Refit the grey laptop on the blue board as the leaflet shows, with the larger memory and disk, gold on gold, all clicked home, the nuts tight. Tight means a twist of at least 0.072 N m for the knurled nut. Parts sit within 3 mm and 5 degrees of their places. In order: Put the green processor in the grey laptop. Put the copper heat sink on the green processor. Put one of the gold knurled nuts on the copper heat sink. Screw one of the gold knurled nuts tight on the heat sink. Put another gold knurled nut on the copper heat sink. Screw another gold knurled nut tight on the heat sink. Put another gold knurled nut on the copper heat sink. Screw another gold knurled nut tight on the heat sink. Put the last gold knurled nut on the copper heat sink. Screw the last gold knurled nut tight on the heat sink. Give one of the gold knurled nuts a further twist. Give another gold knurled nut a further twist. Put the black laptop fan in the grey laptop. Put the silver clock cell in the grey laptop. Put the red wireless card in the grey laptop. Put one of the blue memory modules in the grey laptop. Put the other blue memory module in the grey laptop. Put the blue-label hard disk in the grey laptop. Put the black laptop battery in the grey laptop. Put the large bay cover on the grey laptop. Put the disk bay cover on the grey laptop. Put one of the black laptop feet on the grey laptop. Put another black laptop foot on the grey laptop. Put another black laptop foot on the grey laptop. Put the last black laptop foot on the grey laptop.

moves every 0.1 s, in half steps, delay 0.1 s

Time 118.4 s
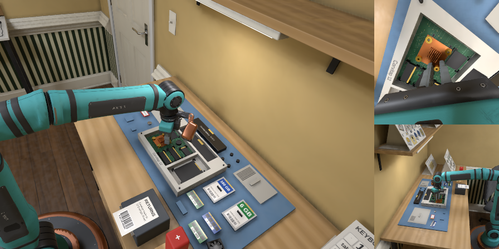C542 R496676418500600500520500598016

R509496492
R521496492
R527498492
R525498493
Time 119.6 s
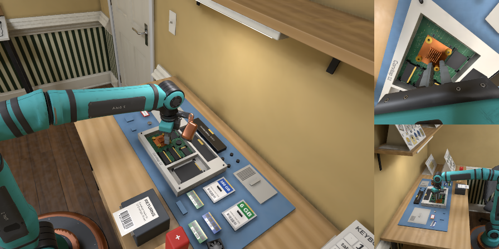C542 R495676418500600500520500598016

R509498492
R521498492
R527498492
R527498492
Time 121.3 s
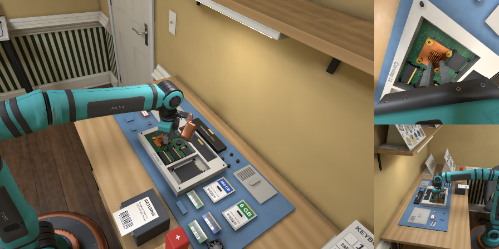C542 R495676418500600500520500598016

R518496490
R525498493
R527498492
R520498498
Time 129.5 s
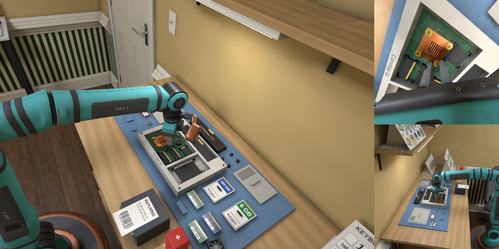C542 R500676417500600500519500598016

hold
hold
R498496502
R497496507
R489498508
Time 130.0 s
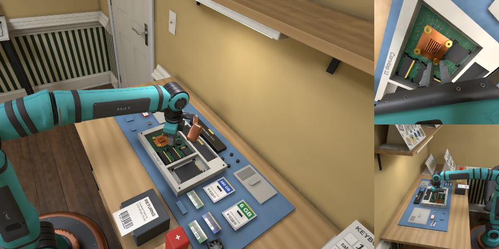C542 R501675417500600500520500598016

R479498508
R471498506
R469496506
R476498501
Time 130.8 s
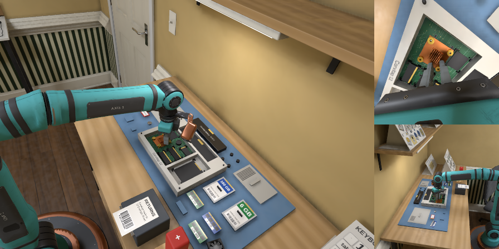C542 R497676417500600500520500598016

R525498493500494500503
R512498500500454500500
R495498505500410500500
R489498507500378498500
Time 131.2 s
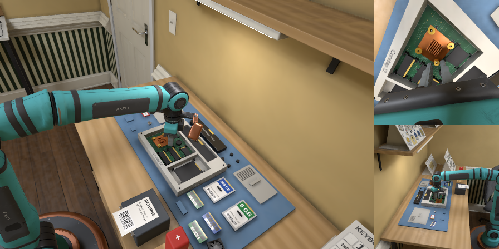C542 R500676417499600500495500600019

R490498505500370498500
R495498503500402500500
R497498501500452500489
R498498499500522500500
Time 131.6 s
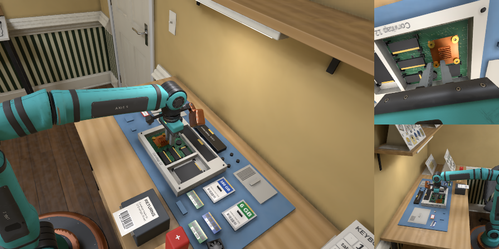C542 R499676418500600499438500579018

R498498496501580498500
R498498496501616498500
R497498496500630500500
R497498495500634500495
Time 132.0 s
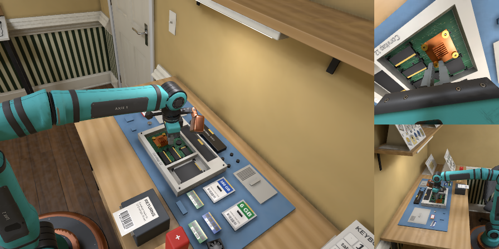C542 R499676418500600500492500600012

R496498496500636500500
R496498497500636500500
R495498498501632502500
R496498498501606502500
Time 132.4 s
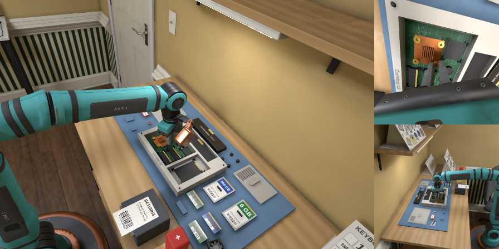C542 R499676417501600500569499573012

R496498498499572501500
R497498498499536502500
hold
hold
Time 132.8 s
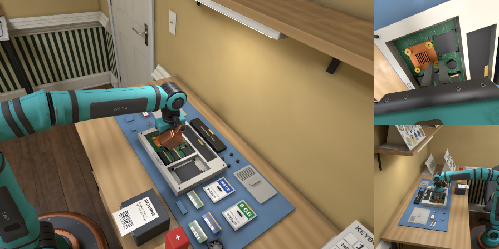C542 R499676417500600500588500548012

R498498499500502500500
hold
hold
R498498499500456500510
R499498502500412500506
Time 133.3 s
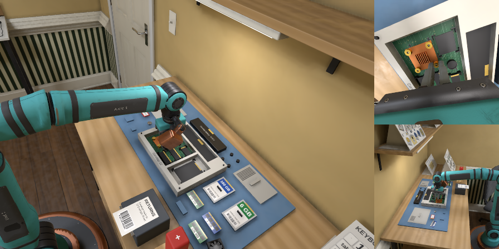C542 R499676417500600500585500552021

R499496502500380500500
R500496503500372500500
R498496501500370500500
R499498503500370500500
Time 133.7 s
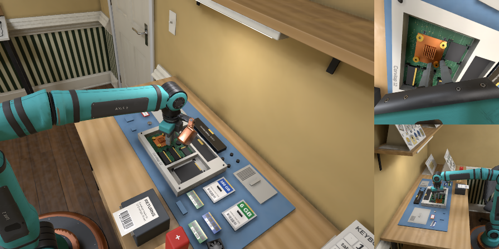C542 R499676417499600500525500597018

R497498503502372500500
R496498502502372498500
R496498501502384498500
R497496501501426498500
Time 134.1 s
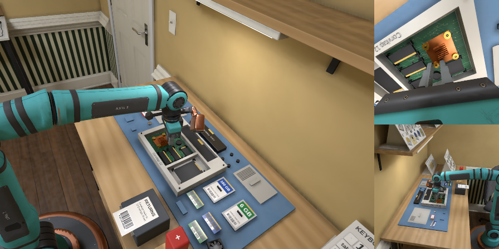C542 R499676418500600500449500586018

R498498499500478500490
R498498499500538500500
R500498497500580500500
R499498497500606500500
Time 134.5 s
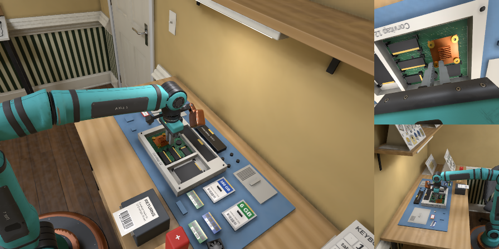C542 R499676418500600500456500590012

R499498497500614500500
R497498495500614500495
R496498496500614500500
R496498496500614500500
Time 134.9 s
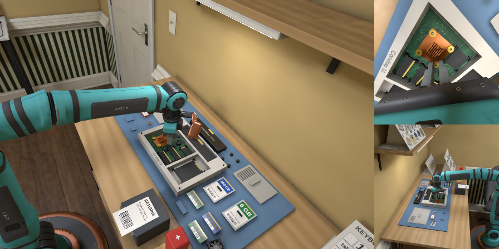C542 R499676417500600501525499597012

R497498497498606500500
R497498497498580501500
R496498498498552501500
R497498500500526500500
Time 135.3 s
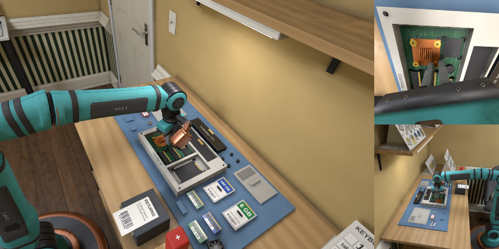C542 R499676417500600500570500571012

hold
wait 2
R499498499500502500510
R499496499500502500507
hold
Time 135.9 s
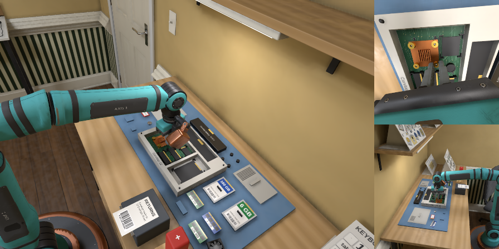C542 R499676417500600500573500568012

R499496499500500500500
hold
hold
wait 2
R497498500
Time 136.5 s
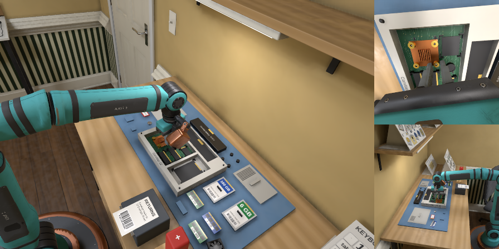C542 R499676417500600500573500568019

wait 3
R499486499
R497476497500496500500
R494472497500476500500
R493478496500450500500
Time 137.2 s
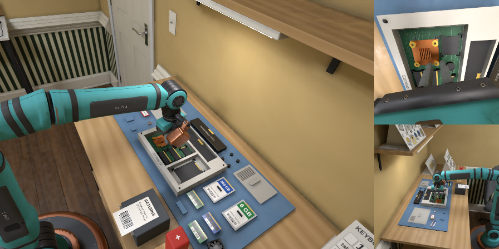C542 R498673417500600500570500571019

R489488494500426500500
R488494492500412500500
R486496493500406500500
R488496492502404499500
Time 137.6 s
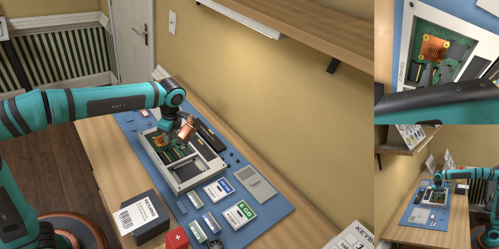C542 R497671416500600500527500596019

R487498491502402499500
R487498490500402500500
R486498492500404500500
R485498493500404500500
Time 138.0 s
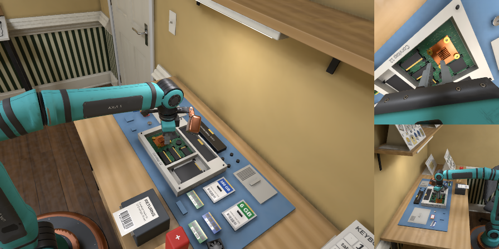C542 R495672414500600500468500595019

R486498493500404500500
R487498491500404500500
R487498491500404500500
R487498490501404499500
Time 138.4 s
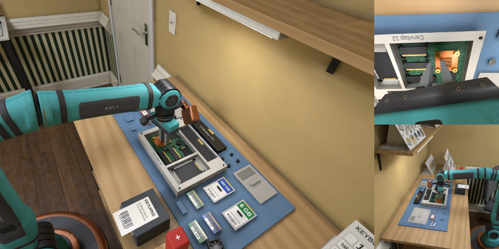C542 R493672413500600499420500560019

R487496492502404499500
R486496491500404500500
R487498492501402502500
R486498492500404502500
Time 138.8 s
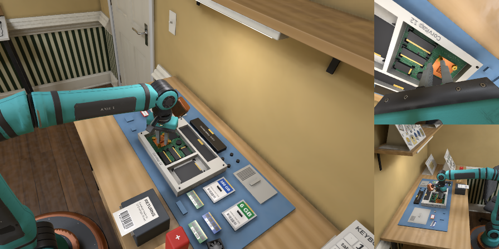C542 R491671412500600500400500504019

R488498492500410500500
R489498493500418500500
R491502494500436500500
R493504495500456500500
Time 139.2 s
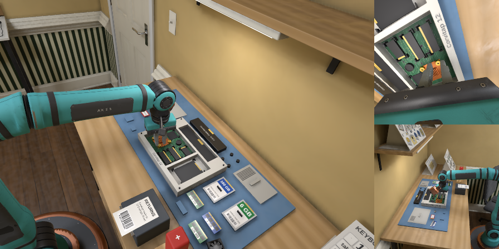C542 R489672411500600500411500454019

R495502497500476500500
hold
hold
R498498499
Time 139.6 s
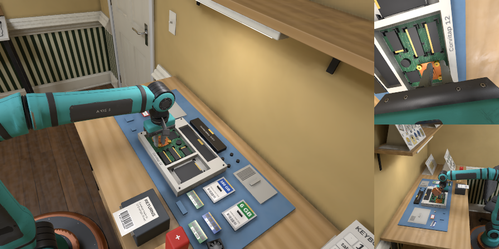C542 R489672410500600500417500445019

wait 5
R498506499
R498514499
R498518499
R498514499
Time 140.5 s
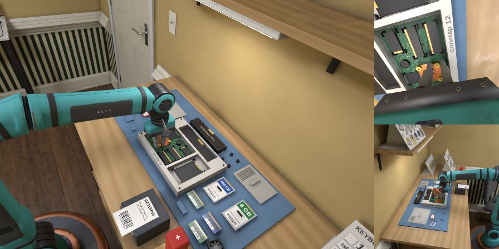C542 R489675410500600500417500445019

R498508499500502500500
R498502499500502500489
R498500499500504500500
R498498499500510500500
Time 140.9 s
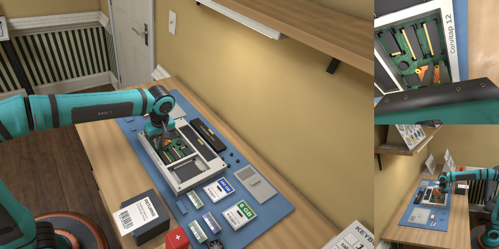C542 R489676410500600500416500446012

R497498498500544500500
R496498500500582500495
R494498499500610500500
R494498500500622500500
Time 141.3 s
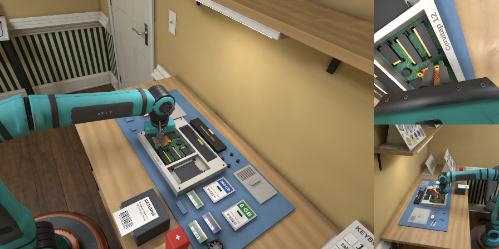C542 R488676410500600500401500484012

R494498499500624500500
R494498500500626500500
R496498501500626500500
R496498502499620498500
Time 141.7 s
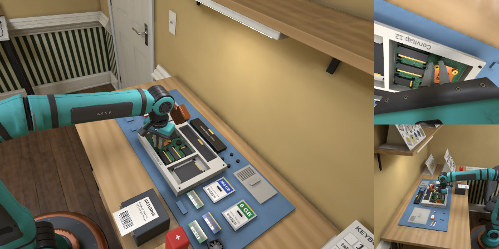C542 R488676410499600500419499558012

R496498501499594498500
R497498500500560500500
R497498500500530500500
hold
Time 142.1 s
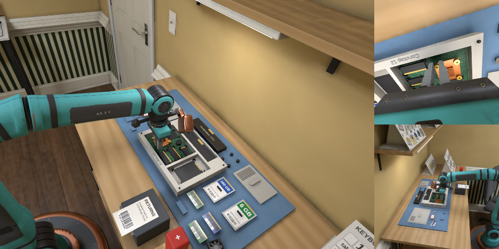C542 R487676411500600500452500588012

R498498499
hold
hold
R499498497500456500510
R499498497500410500506
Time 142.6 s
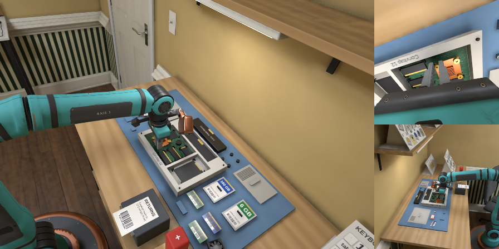C542 R487676410500600500448500585016

R499498497500378500500
R501498498501372498500
R502496499502372499500
R501496497500370500500
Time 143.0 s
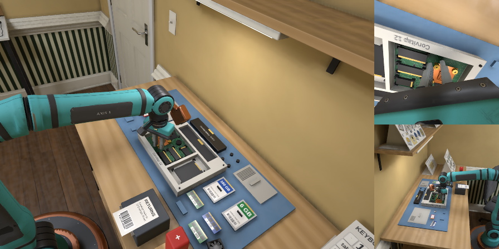C542 R488676410500600500403500525018

R501498498500370500500
R502498500500370500500
R502498500500386500500
R500498500500426500500
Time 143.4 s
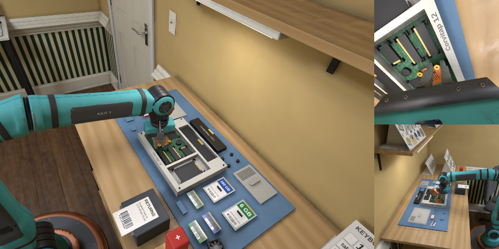C542 R488676410500600500414500449018

R498498499500480500490
R497498498500538500500
R497498498500580500500
R497498498500604500500
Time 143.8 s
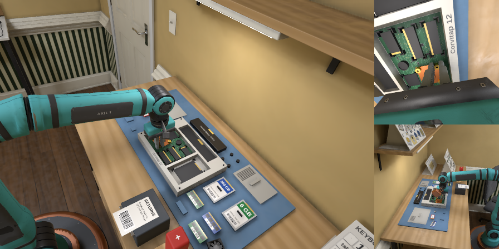C542 R488676410500600500410500457012

R495498497500612500495
R494498498500614500500
R496498500500614500500
R496498500500614500500
